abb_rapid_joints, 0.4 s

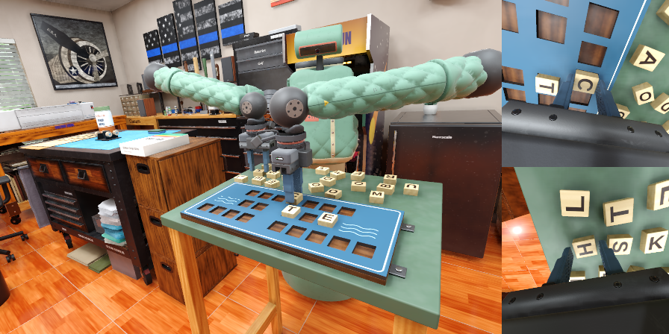R joints 125 54 -124 131 -79 74 -96, 576 -226 29, 0 0 -100, 25 97 0, 43. L joints 99 17 -96 87 98 -87 -43, 813 -93 37, 0 0 -100, -92 39 0, 35. Torso joints 507. Base. Camera 1390 -45 297, -92 -24 -30, -22 97 -10
T_ROB_R: MoveAbsJ [125.1,53.8,-124.4,131.4,-78.5,73.6,-96.0], vmax, fine, tool0;
T_ROB_R: g_MoveTo 43.0;
T_ROB_L: MoveAbsJ [99.0,16.8,-96.3,87.0,98.3,-86.8,-43.4], vmax, fine, tool0;
T_ROB_L: g_MoveTo 35.0;
Set_torso [507.3];
Set_base [0.0,0.0,0.0];

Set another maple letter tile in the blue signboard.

T_ROB_R: MoveAbsJ [124.5,53.9,-124.6,131.4,-79.2,73.2,-95.3], vmax, fine, tool0;
T_ROB_R: g_MoveTo 24.0;
T_ROB_L: MoveAbsJ [98.6,17.0,-96.3,87.4,97.8,-86.2,-43.2], vmax, fine, tool0;
T_ROB_L: g_MoveTo 46.0;
